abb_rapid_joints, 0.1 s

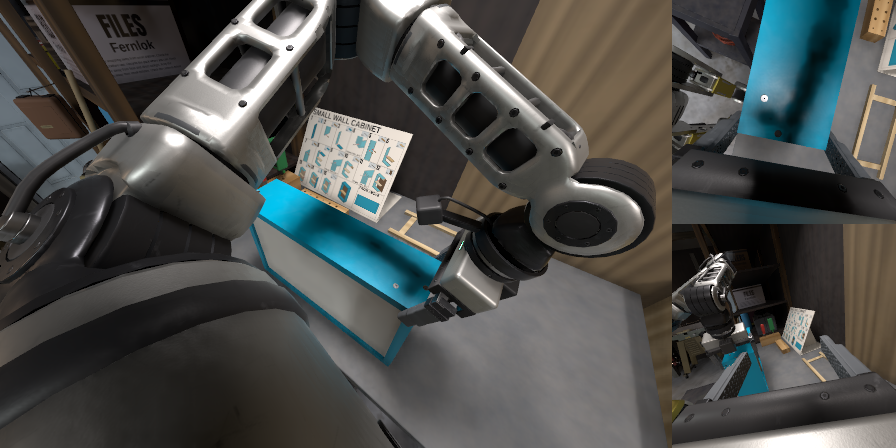R joints 41 53 -38 101 -35 52 -75, 461 -116 343, 13 99 0, 99 -13 1, 96. L joints 119 19 -116 120 112 -84 11, 309 112 238, -7 34 -94, 98 22 1, 105. Torso joints 466. Base. Head 50 44. Camera 93 63 543, 46 55 -70, 77 -64 0
T_ROB_R: MoveAbsJ [40.6,53.5,-37.9,100.7,-35.3,52.5,-74.5], vmax, fine, tool0;
T_ROB_R: g_MoveTo 96.4;
T_ROB_L: MoveAbsJ [119.3,19.4,-115.6,120.0,112.3,-84.3,11.5], vmax, fine, tool0;
T_ROB_L: g_MoveTo 104.9;
Set_torso [465.6];
Set_base [0.0,0.0,0.0];
Set_head [49.9,44.1];

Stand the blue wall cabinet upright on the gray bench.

T_ROB_R: MoveAbsJ [40.6,53.5,-37.9,101.0,-35.4,52.3,-74.4], vmax, fine, tool0;
T_ROB_L: MoveAbsJ [120.4,21.7,-115.1,121.7,112.4,-84.3,11.2], vmax, fine, tool0;
T_ROB_L: g_MoveTo 94.9;
